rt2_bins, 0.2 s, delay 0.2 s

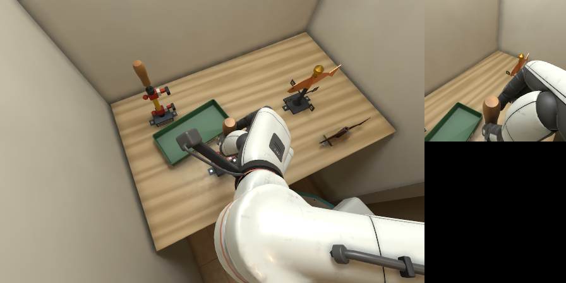R 517 194 288, 52 8 -85, 18 -98 2, 6, tips 21 46 176, 22 83 178, 9 64 89, -14 61 80, -31 60 72. Base. Camera 376 336 711, 32 -21 -92, -57 -82 -1

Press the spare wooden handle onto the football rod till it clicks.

0 128 127 125 128 128 128 255 128 128 128 128 128 128 128 128 128 128 128 128 128 128 128 128 128 128
